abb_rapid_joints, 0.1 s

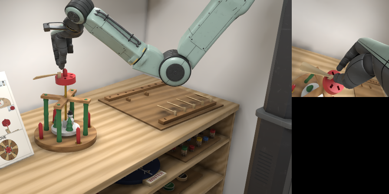R joints -46 26 99 -40 -99 47, 584 344 297, 12 -5 -99, 95 -28 13, 1, tips 19 42 148, 21 71 150, 8 52 89, -13 48 79. Torso joints 818. Base. Camera -594 1101 726, 66 -66 -36, -69 -72 7
MoveAbsJ [-46.4,25.9,99.2,-39.6,-99.1,47.0], vmax, fine, tool0;
g_MoveTo 0.7;
Set_thumb [19.4,41.7,148.4];
Set_index [21.3,70.6,150.4];
Set_middle [8.1,52.5,89.4];
Set_ring [-13.4,48.2,79.2];
Set_torso [818.0];
Set_base [0.0,0.0,0.0];

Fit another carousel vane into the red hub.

MoveAbsJ [-46.3,24.1,102.4,-42.4,-100.9,50.2], vmax, fine, tool0;
g_MoveTo 11.8;
Set_thumb [19.3,33.0,148.4];
Set_index [20.3,78.9,149.9];
Set_middle [8.1,52.5,89.5];
Set_ring [-13.4,48.5,79.0];
Set_base [-0.1,0.0,0.0];
